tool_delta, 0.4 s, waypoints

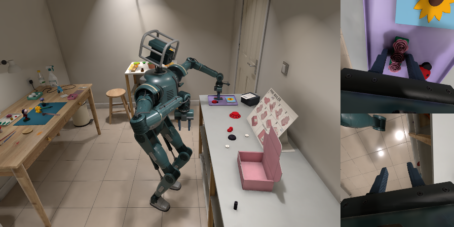R 48 732 1109, 0 100 -1, 100 0 -10, 45. L 413 917 1890, -1 100 -1, -14 -1 -99, 44. Base. Camera 935, -3 49 87, 100 5 0

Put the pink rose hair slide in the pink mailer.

L500500500500500500494
